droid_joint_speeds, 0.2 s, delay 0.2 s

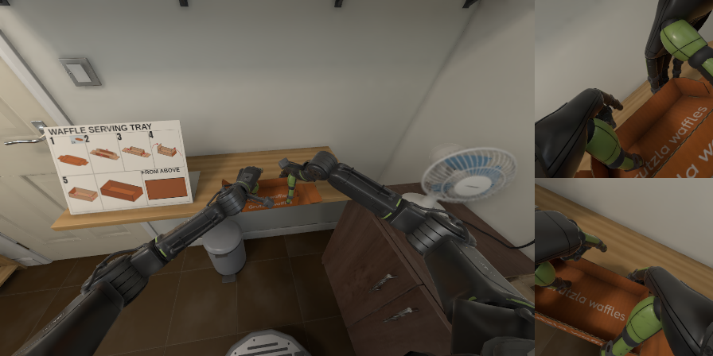R joints 55 38 -56 96 47 -66 53, 572 -134 38, -1 29 -96, 100 1 -1, 96, tips 16 -16 120, 21 109 123, 4 107 124, -12 118 114, -28 102 103. L joints 47 16 -61 90 -2 -47 54, 612 -38 43, 51 -22 -83, -78 30 -56, 56, tips 15 1 124, 15 -96 126, 6 -44 75, -10 -40 66, -21 -39 60. Torso joints 409. Base. Head -7 42. Camera 103 -11 525, 74 -9 -67, -12 -99 0

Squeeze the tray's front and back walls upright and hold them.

[0.00, 0.01, -0.01, 0.02, -0.03, 0.00, 0.00, 0.02, -0.004, 0.009, 0.007, 0.000, -0.006, 0.003, 0.000, 0.000, 0.000, 0.000, -0.008, 0.003, 0.000, 0.000, 0.000, 0.31, 0.15, 0.00, 0.42, 0.49, -0.48, -0.14, 0.63, 0.000, 0.000, 0.000, 0.000, 0.019, 0.000, 0.000, 0.000, 0.000, 0.000, 0.000, 0.000, 0.000, 0.000, 0.000, -0.003, 0.000, 0.000, 0.00, 0.00, 0.00]
